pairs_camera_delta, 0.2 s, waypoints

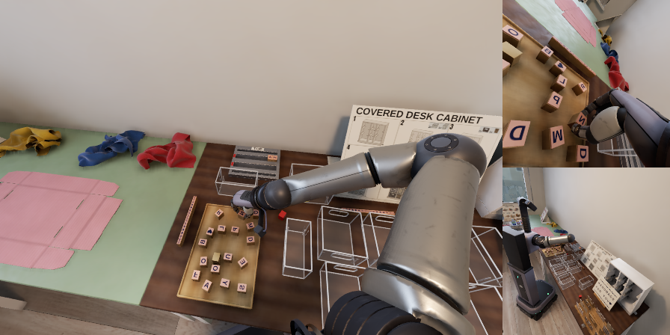R -29 142 648, -3 64 77, -86 -41 31, 9, tips 13 24 104, 13 54 105, 6 37 60, -9 34 54. Base. Head -20 49. Camera 611, 0 -66 -76

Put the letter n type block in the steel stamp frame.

position x=+0 y=-14 z=-16 grip=-9 thumb thumb_x=+1 thumb_y=+12 thumb_z=-3 index index_x=+1 index_y=-11 index_z=-3 middle middle_x=+0 middle_y=+0 middle_z=-3 ring ring_x=+0 ring_y=+0 ring_z=-2 | base forward=+0 left=+0 turn_left=+0.0 | head pan=+0.1 tilt=+0.0
